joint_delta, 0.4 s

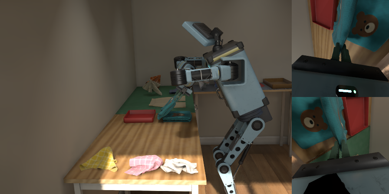R joints 116 26 -103 139 47 -95 27, 400 -77 947, 61 3 -79, 79 -3 61, 9. L joints 113 22 -101 136 48 -101 23, 400 64 946, 61 2 -79, -80 3 -61, 7. Torso joints 431. Base. Camera 357 2053 1430, 13 -97 -22, -99 -12 -6

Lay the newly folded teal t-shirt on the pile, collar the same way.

R471461454539452450579491 L503457432539472480596497 B500500500
